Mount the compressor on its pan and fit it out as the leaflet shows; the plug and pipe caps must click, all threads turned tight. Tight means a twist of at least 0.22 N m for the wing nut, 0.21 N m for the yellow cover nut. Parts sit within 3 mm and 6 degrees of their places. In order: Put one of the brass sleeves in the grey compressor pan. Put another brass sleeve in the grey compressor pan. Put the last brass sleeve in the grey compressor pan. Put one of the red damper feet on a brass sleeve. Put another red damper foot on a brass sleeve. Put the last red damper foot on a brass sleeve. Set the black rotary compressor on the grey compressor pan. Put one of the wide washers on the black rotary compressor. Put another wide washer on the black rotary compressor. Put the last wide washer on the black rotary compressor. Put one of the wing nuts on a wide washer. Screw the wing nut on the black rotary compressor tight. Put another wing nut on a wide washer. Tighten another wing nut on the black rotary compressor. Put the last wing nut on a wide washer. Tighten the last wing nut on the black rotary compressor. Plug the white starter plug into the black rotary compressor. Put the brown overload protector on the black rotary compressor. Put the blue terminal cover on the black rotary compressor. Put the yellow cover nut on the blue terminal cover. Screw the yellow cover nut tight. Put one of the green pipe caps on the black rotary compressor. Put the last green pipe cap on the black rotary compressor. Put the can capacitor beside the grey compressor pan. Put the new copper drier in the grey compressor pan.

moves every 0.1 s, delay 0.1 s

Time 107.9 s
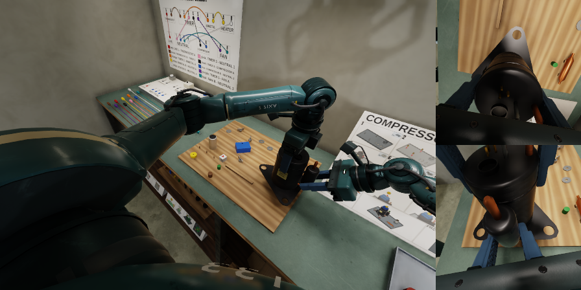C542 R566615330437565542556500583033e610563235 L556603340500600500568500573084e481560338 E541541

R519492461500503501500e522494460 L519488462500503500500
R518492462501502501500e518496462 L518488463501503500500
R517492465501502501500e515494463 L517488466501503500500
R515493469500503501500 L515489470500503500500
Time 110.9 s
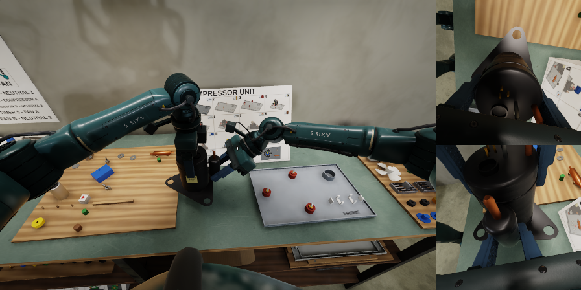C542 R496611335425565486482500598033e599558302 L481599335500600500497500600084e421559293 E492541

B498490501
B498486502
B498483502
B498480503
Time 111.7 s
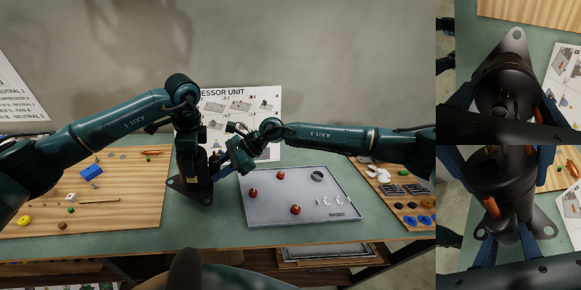C542 R496611335425565487482500598033e599558302 L481599335500600500498500600084e421560293 E492541

B496466505
B496464506
B495463506
B495462505
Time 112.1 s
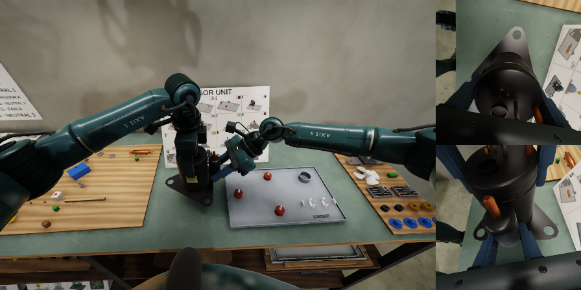C542 R496611335425565487482500598033e599558302 L481599335500600500498500600084e421559293 E492541

B495461505
B495460506
B495460506
B495460506
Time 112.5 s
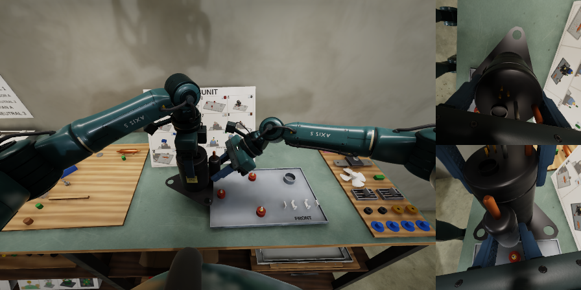C542 R496611335425565487482500598033e597558302 L481599335500600500498500600084e419559293 E492541

B495460506
B495461506
B495462506
B495464505
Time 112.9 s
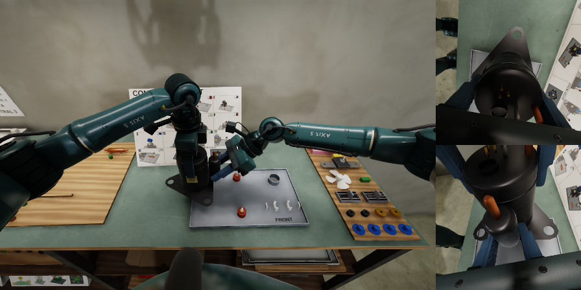C542 R496611335425565487482500598033e597558302 L481599335500600500498500600084e419559293 E492541

B496465505
B496467505
B496470505
B496473504
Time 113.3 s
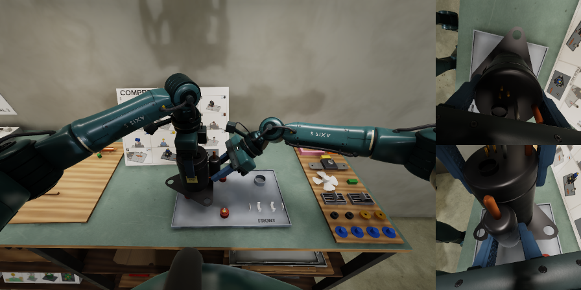C542 R496611335425565487482500598033e599558302 L481599335500600500498500600084e421559293 E492541

R500497498 B497475503
B498478503
B498481503
B498485502
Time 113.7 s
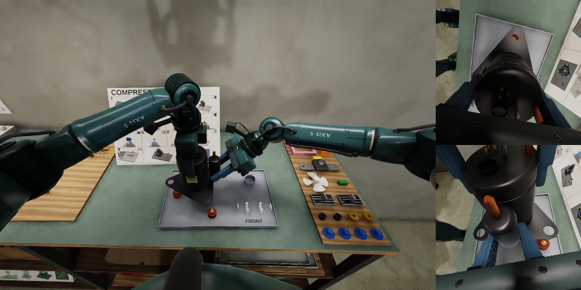C542 R496611335425565487482500598033e598558302 L481599335500600500498500600084e420559293 E492541

B498489502
B499492501
hold
hold
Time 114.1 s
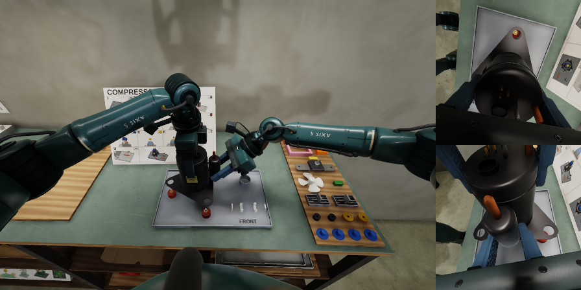C542 R496611335425565487482500598033e599558302 L481599335500600500498500600084e421560293 E492541

hold
hold
hold
hold
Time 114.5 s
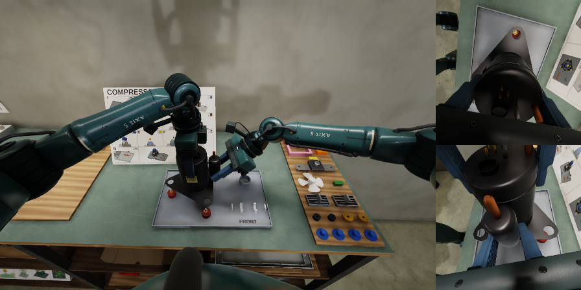C542 R496611335425565487482500598033e599558302 L481599335500600500498500600084e421559293 E492541

R502504499500500500500 L501501499500500500500
R502510499 L501507499
R501512499 L501510498
R500509499 L500506499
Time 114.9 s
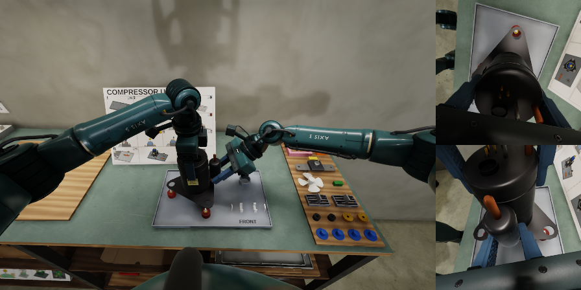C542 R496615335426566487482500598033e598560302 L482604335501600500498500600084e421562292 E492541

R500504499 L500501498
hold
hold
R497501498500500502500 L498497498500500502500
R494505497500500503500 L495501497500500503500
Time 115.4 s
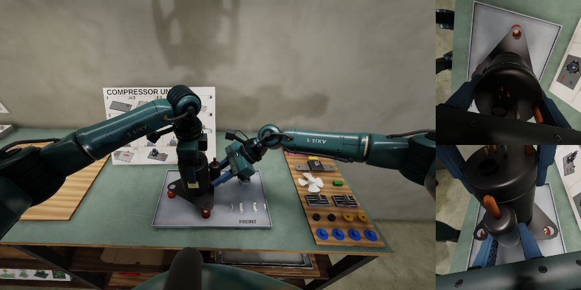C542 R496617335426565487482500598033e598561302 L482606335501600500498500600084e421563292 E492541

R495507497 L495504496
R498506498 L498503498
R500506499 L500503498
R500506499500500502500 L501502498
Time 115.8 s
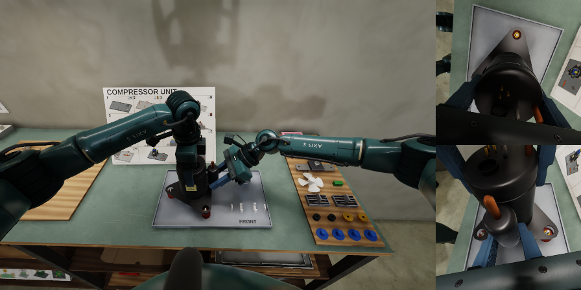C542 R494621334424564486482500598033e597564302 L480609335499600500497500600084e421564292 E492541

L500499498
L500496499
hold
hold
